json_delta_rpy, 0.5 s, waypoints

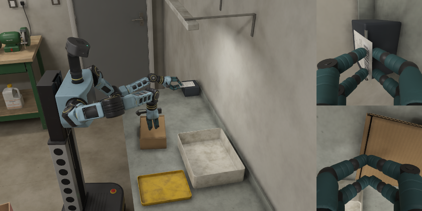R 467 -103 144, 0 0 -100, -24 97 0, 0, tips 19 -7 127, 19 3 124, -19 5 126, -19 -6 126. L 658 522 79, 92 15 -37, -37 -5 -93, 6, tips 19 11 131, 19 -12 131, -19 -9 131, -19 12 131. Base. Camera 522 -1576 1222, -1 85 -53, 100 0 -2

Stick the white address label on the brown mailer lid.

{"right": {"thumb": {"thumb_x": 0.0, "thumb_y": 4.9, "thumb_z": -2.2}, "index": {"index_x": 0.0, "index_y": -6.3, "index_z": -4.4}, "middle": {"middle_x": 0.0, "middle_y": -8.4, "middle_z": -5.1}, "ring": {"ring_x": 0.0, "ring_y": 8.9, "ring_z": -5.1}}, "left": {"position": {"x": -1.7, "y": -0.1, "z": 10.3}, "grip": 0.00, "thumb": {"thumb_x": 0.0, "thumb_y": -7.3, "thumb_z": -2.0}, "index": {"index_x": 0.0, "index_y": 9.0, "index_z": -2.5}, "middle": {"middle_x": 0.0, "middle_y": 11.0, "middle_z": -3.4}, "ring": {"ring_x": 0.0, "ring_y": -8.8, "ring_z": -2.6}}, "base": {"forward": 0.0, "left": 0.2, "turn_left": 0.0}}
